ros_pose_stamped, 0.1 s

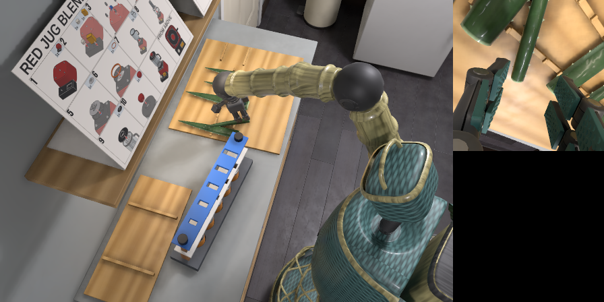R 673 -181 948, -4 -34 -94, 74 -64 20, 50. Base. Camera 145 605 2223, 31 -41 -86, -80 -60 0
pose: {position: {x: 0.6729, y: -0.1814, z: 0.9481}, orientation: {x: 0.902, y: 0.396, z: -0.088, w: 0.149}}
gripper: {position: 0.0505}
base: {forward: 0.0000, left: 0.0000, turn_left: 0.000}

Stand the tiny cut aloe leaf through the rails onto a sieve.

pose: {position: {x: 0.6710, y: -0.1855, z: 0.9439}, orientation: {x: 0.901, y: 0.387, z: -0.062, w: 0.187}}
